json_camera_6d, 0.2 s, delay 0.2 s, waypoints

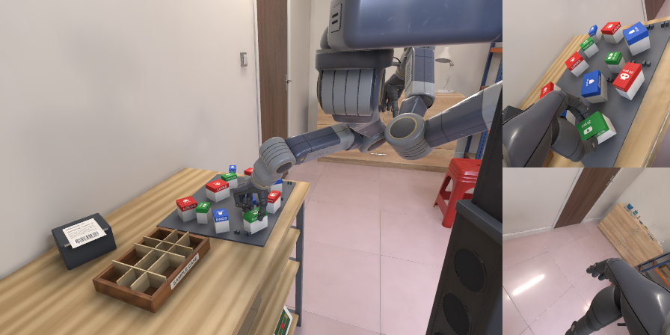R 473 -193 969, 5 93 37, 2 -37 93, 96, tips 15 -12 123, 21 106 124, 4 106 125, -13 107 122, -28 104 102. L 10 132 809, 5 93 37, 62 26 -74, 29, tips 15 -24 124, 23 -68 125, 6 -69 125, -9 -40 62, -21 -40 56. Base. Camera 1259, -5 -93 -37
{"right": {"position": [0.473, -0.193, 0.969], "rotation": [-0.998, 0.040, 0.041, 0.023, -0.367, 0.930], "gripper": 0.096, "thumb": [0.015, -0.012, 0.123], "index": [0.021, 0.106, 0.124], "middle": [0.004, 0.106, 0.125], "ring": [-0.013, 0.107, 0.122], "little": [-0.028, 0.104, 0.102]}, "left": {"position": [0.010, 0.132, 0.809], "rotation": [0.781, -0.265, 0.565, 0.622, 0.259, -0.739], "gripper": 0.029, "thumb": [0.015, -0.024, 0.124], "index": [0.023, -0.068, 0.125], "middle": [0.006, -0.069, 0.125], "ring": [-0.009, -0.040, 0.062], "little": [-0.021, -0.040, 0.056]}, "base": [0.000, 0.000, 0.000]}

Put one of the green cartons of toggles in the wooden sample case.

{"right": {"position": [0.473, -0.194, 0.969], "rotation": [-0.998, 0.039, 0.040, 0.023, -0.368, 0.929], "gripper": 0.096, "thumb": [0.015, -0.012, 0.123], "index": [0.021, 0.106, 0.124], "middle": [0.004, 0.106, 0.125], "ring": [-0.013, 0.107, 0.122], "little": [-0.028, 0.104, 0.102]}, "left": {"position": [-0.023, 0.086, 0.769], "rotation": [0.774, -0.262, 0.576, 0.631, 0.258, -0.731], "gripper": 0.015, "thumb": [0.015, -0.031, 0.122], "index": [0.023, -0.064, 0.124], "middle": [0.006, -0.064, 0.123], "ring": [-0.009, -0.040, 0.059], "little": [-0.021, -0.040, 0.053]}, "base": [0.000, 0.000, -0.001]}
